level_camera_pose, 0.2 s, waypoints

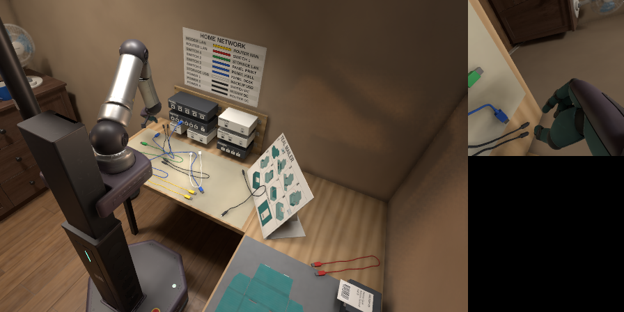R -395 875 1310, 26 82 52, -90 2 43, 13, tips 15 27 124, 15 66 126, 7 43 74, -10 40 66, -22 39 60. Base. Camera 997, 6 64 76, 100 -9 0
R401719577526582552410502543013t500500500i500500500m500500500r500500500l500500500 B500500500

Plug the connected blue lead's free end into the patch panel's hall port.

R402733579526581553410500544012l501500500
